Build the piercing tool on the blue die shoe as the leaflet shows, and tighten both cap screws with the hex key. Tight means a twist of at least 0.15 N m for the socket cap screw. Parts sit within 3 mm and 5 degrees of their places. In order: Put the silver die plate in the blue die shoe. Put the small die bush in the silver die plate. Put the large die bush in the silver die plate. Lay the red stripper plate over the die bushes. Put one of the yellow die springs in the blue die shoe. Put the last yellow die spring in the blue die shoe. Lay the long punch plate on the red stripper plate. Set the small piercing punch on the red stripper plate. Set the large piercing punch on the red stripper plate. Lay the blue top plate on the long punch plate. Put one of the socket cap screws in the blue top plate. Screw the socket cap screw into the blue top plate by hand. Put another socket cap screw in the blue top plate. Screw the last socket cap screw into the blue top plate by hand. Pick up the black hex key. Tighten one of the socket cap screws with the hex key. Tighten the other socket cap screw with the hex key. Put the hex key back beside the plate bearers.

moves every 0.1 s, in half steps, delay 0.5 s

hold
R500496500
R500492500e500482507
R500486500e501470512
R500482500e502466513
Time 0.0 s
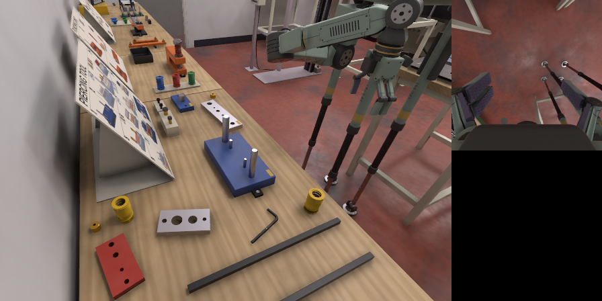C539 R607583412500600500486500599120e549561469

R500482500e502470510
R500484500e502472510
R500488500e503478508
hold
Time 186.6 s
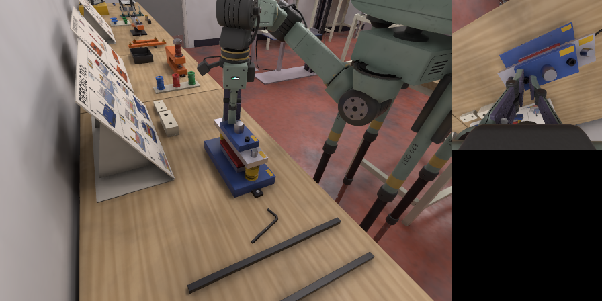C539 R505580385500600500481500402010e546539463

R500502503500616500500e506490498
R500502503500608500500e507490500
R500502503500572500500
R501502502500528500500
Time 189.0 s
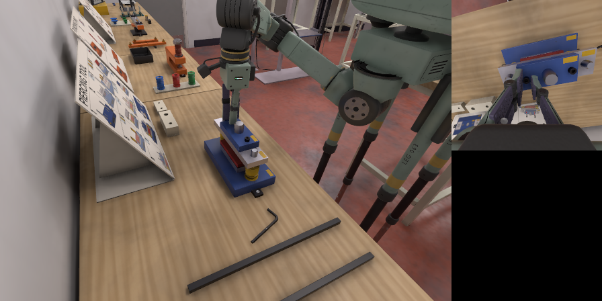C539 R506580385500600500541500409015e541548463

R498500501500384500500e497504500
R498500501500382500500e499502498
R500500500500382500500e500500500
R500500500502384499500e497504500
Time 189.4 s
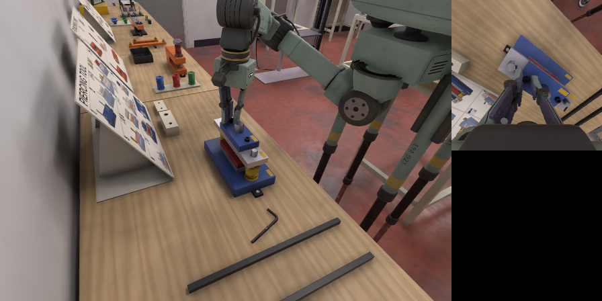C539 R506580385500600500595500470015e541547463

R500500500500384500500e500498500
R498502501500384500500e506492501
R498500501500384500500e503496500
R500500500502384499500e500500500
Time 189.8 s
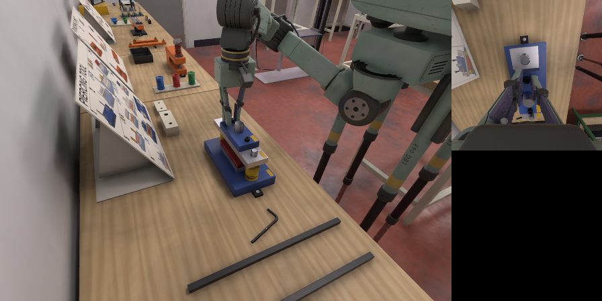C539 R505580386500600500586500550015e541548463

R500500500500384500500e496504498
R500500500500384500500e499500498
R500500500500384500500
R499500498500392500492e480530492
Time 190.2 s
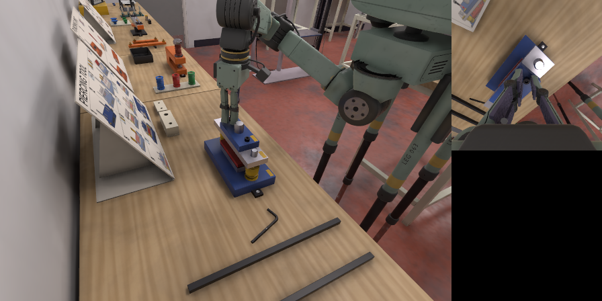C539 R505580386500600500521500598015e541547463

R499500498500430500500
R498500501500472500500
hold
hold
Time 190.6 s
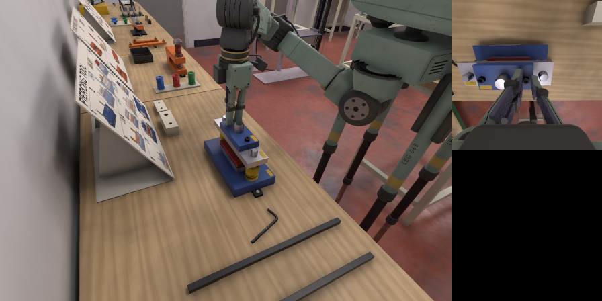C539 R505580386500600500442500581015e540549463

hold
R500500500502510499497
R500500500502548499500
R500500500500588500500
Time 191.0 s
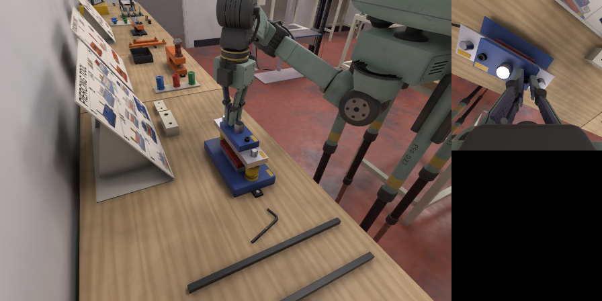C539 R505580386500600500419500559010e538552463

R500502500501612502500
R500502500501618502500e535444505
R500502500501618502500
R500502500500618500500e521470502
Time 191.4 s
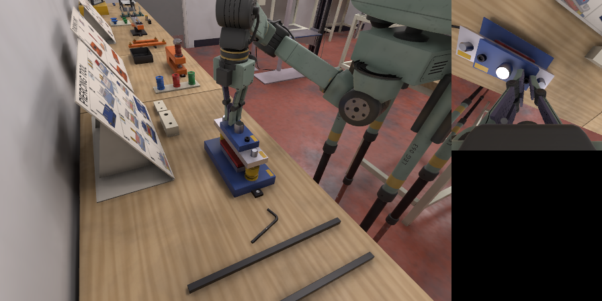C539 R505580386501600501428500569009e539551463

R500502500500618500500e506494501
R500502500500618500500e504498502
R500502500501618502500e501500502
R500502500501618502500e497506502
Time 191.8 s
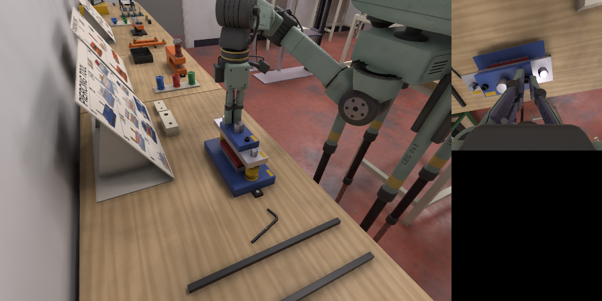C539 R505580386500600501500499600009e545540463

R500502500500616500500e501500502
R500502500500616500500e501500502
R500502500501616502500e497506500
R499502498501616502500e500500500
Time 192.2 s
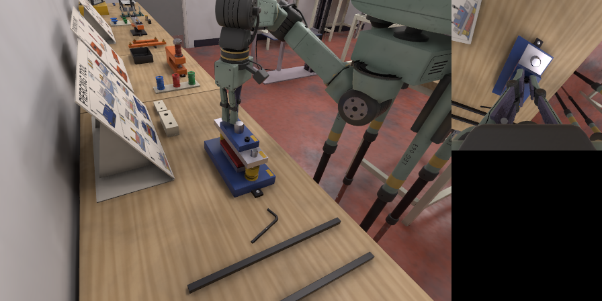C539 R506580386501600501574499567009e546539463

R499502498500618500500e500500500
R500502500500618500500e498504501
R498502501500616500500e500500500
R498502501501618502500e500500500
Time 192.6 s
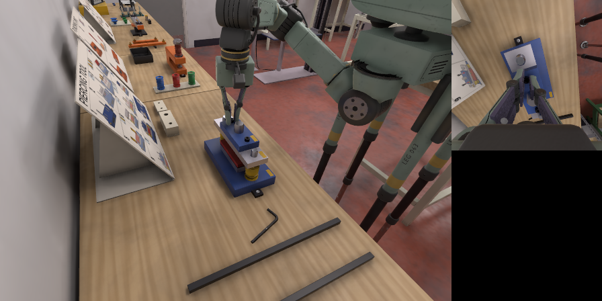C539 R506580385501600500600499491009e546539463

R498502501501618502500e497504500
R498502501500618500500e500500500
R498502501500618500500e500500500
R498502501500616500500e497504500
